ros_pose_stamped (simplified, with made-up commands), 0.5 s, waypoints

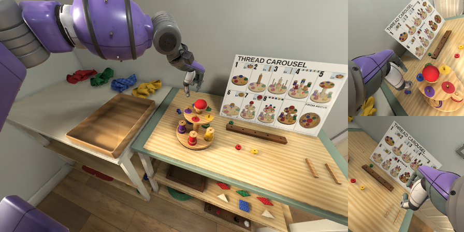R 533 -345 232, 0 0 -100, 99 17 0, 12, tips 17 28 106, 18 66 108, 6 43 74, -10 40 66. L 587 91 197, 2 -2 -100, -86 51 -2, 19, tips 15 -23 124, 15 -71 125, 6 -43 74, -10 -40 66. Base. Head 20 43. Camera 190 27 437, 69 24 -68, 33 -94 0
right_pose: {position: {x: 0.5334, y: -0.3452, z: 0.2316}, orientation: {x: -0.644, y: -0.765, z: 0.001, w: 0.001}}
right_gripper: {position: 0.0123}
right_thumb: {thumb_x: 0.0170, thumb_y: 0.0275, thumb_z: 0.1063}
right_index: {index_x: 0.0177, index_y: 0.0663, index_z: 0.1078}
right_middle: {middle_x: 0.0059, middle_y: 0.0433, middle_z: 0.0741}
right_ring: {ring_x: -0.0097, ring_y: 0.0399, ring_z: 0.0658}
left_pose: {position: {x: 0.5866, y: 0.0910, z: 0.1972}, orientation: {x: -0.494, y: 0.869, z: -0.011, w: 0.003}}
left_gripper: {position: 0.0189}
left_thumb: {thumb_x: 0.0146, thumb_y: -0.0231, thumb_z: 0.1240}
left_index: {index_x: 0.0153, index_y: -0.0708, index_z: 0.1249}
left_middle: {middle_x: 0.0064, middle_y: -0.0432, middle_z: 0.0745}
left_ring: {ring_x: -0.0098, ring_y: -0.0403, ring_z: 0.0658}
base: {forward: 0.0000, left: 0.0000, turn_left: 0.000}
head: {pan: 0.341, tilt: 0.754}

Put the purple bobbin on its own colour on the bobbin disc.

right_pose: {position: {x: 0.5337, y: -0.3449, z: 0.2314}, orientation: {x: -0.644, y: -0.765, z: 0.002, w: 0.001}}
right_gripper: {position: 0.0124}
right_thumb: {thumb_x: 0.0169, thumb_y: 0.0273, thumb_z: 0.1063}
right_index: {index_x: 0.0169, index_y: 0.0664, index_z: 0.1077}
right_middle: {middle_x: 0.0059, middle_y: 0.0434, middle_z: 0.0743}
right_ring: {ring_x: -0.0098, ring_y: 0.0399, ring_z: 0.0659}
left_pose: {position: {x: 0.6574, y: 0.1610, z: 0.1321}, orientation: {x: -0.553, y: 0.833, z: -0.006, w: 0.001}}
left_gripper: {position: 0.0187}
left_thumb: {thumb_x: 0.0148, thumb_y: -0.0238, thumb_z: 0.1242}
left_index: {index_x: 0.0152, index_y: -0.0706, index_z: 0.1248}
left_middle: {middle_x: 0.0064, middle_y: -0.0433, middle_z: 0.0747}
left_ring: {ring_x: -0.0098, ring_y: -0.0404, ring_z: 0.0658}
base: {forward: 0.0000, left: -0.0002, turn_left: 0.000}
